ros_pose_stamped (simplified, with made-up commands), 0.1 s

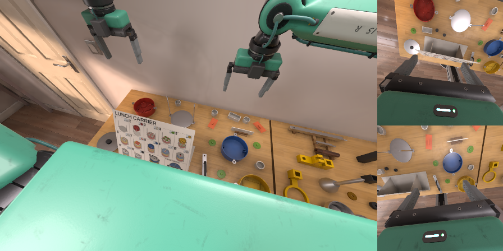R 495 -80 442, 0 0 -100, 0 -100 0, 110. L 488 342 503, 0 0 -100, 0 -100 0, 110. Base. Camera 124 18 739, 52 13 -84, 25 -97 0
right_pose: {position: {x: 0.4953, y: -0.0804, z: 0.4417}, orientation: {x: 1.000, y: 0.000, z: -0.001, w: 0.001}}
right_gripper: {position: 0.1100}
left_pose: {position: {x: 0.4883, y: 0.3422, z: 0.5027}, orientation: {x: 1.000, y: 0.000, z: -0.001, w: 0.001}}
left_gripper: {position: 0.1100}
base: {forward: 0.0000, left: 0.0000, turn_left: 0.000}

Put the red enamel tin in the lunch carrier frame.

right_pose: {position: {x: 0.4949, y: -0.0814, z: 0.4422}, orientation: {x: 1.000, y: 0.000, z: 0.000, w: 0.000}}
left_pose: {position: {x: 0.4878, y: 0.3411, z: 0.5035}, orientation: {x: 1.000, y: 0.000, z: 0.000, w: 0.000}}
base: {forward: 0.0000, left: 0.0020, turn_left: 0.000}
